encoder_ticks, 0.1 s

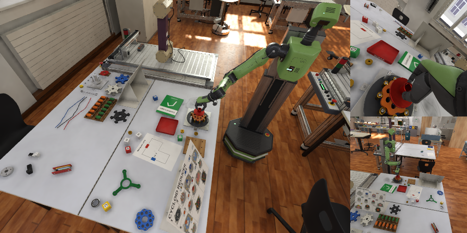R joints 17 39 87 -99 77, 472 -523 844, -1 -2 -100, 4 -100 2, 13, tips 15 28 124, 15 66 125, 6 45 62, -10 43 56. Torso joints 687. Base. Camera 1421 -336 1789, -62 -26 -74, -41 91 3
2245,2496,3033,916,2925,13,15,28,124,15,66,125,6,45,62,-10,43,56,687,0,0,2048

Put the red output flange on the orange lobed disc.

2246,2496,3031,915,2929,0,17,45,120,18,50,120,6,45,62,-10,43,56,687,0,0,2048
